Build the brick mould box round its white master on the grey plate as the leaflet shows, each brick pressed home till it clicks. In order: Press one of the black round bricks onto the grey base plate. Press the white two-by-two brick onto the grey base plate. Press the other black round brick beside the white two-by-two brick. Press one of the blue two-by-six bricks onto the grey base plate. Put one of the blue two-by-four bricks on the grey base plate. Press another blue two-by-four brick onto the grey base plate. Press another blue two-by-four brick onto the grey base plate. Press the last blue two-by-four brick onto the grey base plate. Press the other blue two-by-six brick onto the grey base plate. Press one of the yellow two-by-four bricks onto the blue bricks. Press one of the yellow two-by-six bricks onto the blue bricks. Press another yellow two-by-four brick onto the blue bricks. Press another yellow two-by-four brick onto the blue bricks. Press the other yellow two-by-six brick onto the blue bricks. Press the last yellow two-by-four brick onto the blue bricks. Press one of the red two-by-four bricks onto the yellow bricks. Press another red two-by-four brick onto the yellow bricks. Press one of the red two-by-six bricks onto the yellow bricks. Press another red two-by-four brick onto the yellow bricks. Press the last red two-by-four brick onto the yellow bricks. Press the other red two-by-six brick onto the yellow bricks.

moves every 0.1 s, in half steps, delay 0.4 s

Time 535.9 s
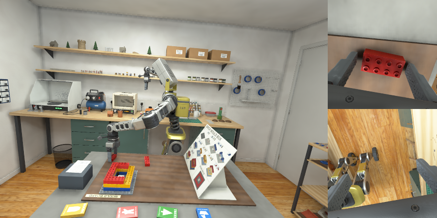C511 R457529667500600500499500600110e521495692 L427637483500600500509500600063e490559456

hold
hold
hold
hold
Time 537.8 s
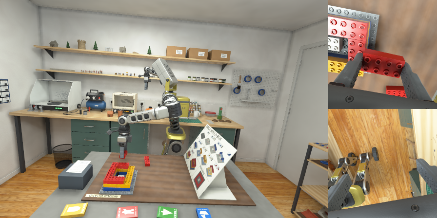C511 R457529667500600500499500600110e521495692 L457614452500600500499500600063e527535448

L506520495
hold
L500502500
hold
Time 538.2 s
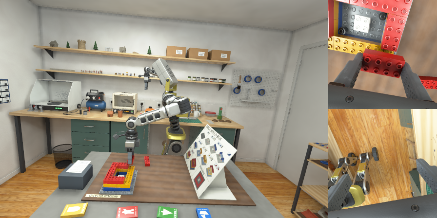C511 R457529667500600500499500600110e521496692 L467617440500600500496500600063e533533449

hold
L500504500500498500500
L502508499
L502516499
L500520500
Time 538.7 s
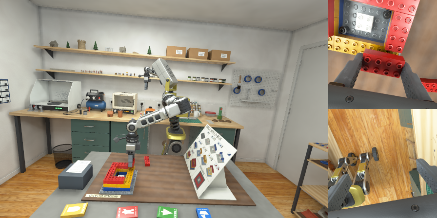C511 R457529667500600500499500600110e521496692 L468619440500600500496500600063e532533449

L498520501
L498516501
L500512500
L500508500
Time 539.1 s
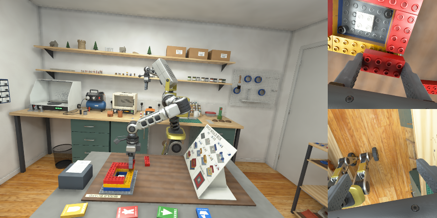C511 R457529667500600500499500600110e521496692 L468622440500600500495500600063e531534449

L500508500
L498510499
L498512499
L498518499
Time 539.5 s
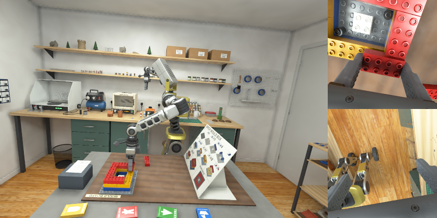C511 R457529667500600500499500600110e521496692 L468625440500600500495500600063e530534449

L500524500
L500528500
L500524500
hold
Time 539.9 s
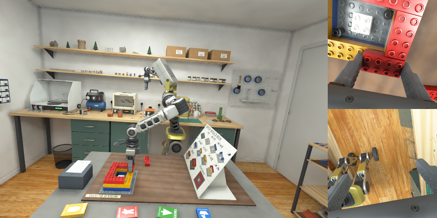C511 R458529667500600500499500600110e521495692 L468626440500600500495500600063e529535449

hold
L500516500
L500508500
L498504499
L498502499500500500510
L500502500500500500507
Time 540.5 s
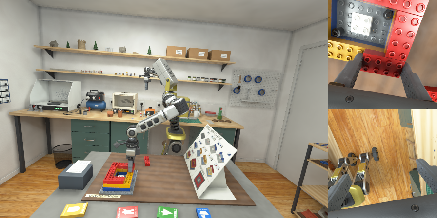C511 R458529667500600500499500600110e521496692 L468626440500600500495500600063e529535449

hold
hold
hold
hold
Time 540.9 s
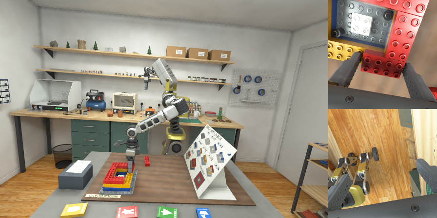C511 R457529667500600500499500600110e521496692 L467627440500600499495501600071e529535449

hold
L500478500
L499456502500504500500
L503440509501522504500
L506434521502540509483e547478512
L516446538502550513500e556480516
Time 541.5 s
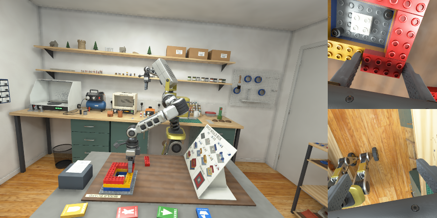C511 R457529667500600500499500600110e521495692 L468626440500600500495500600070e530534449

L523466555504556514500e555480518
L527484562505558512500e549482519
L529496565507558512500e542486519
L529506565509558511500e533490516
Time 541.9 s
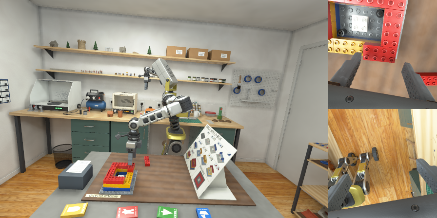C511 R457529667500600500499500600110e521495692 L469613444495600501516500599053e539530451

L529514565509558511500e530496513
L531524565510558509500
L533532566512558508500
L532544562512556508500
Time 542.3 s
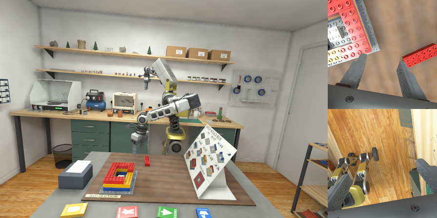C511 R457529667500600500499500600110e521495692 L475610457487599509557500582053e549526455

L528552554513554506500
L520552539512546503500
L512546522508534502500
L505532510504522501500
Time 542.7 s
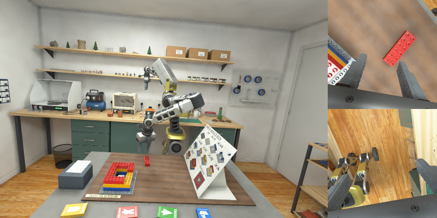C511 R457529667500600500499500600110e521495692 L482616472487597523587500550053e551527456

L501518502502510501500
L500506500502504501500
hold
L500500500
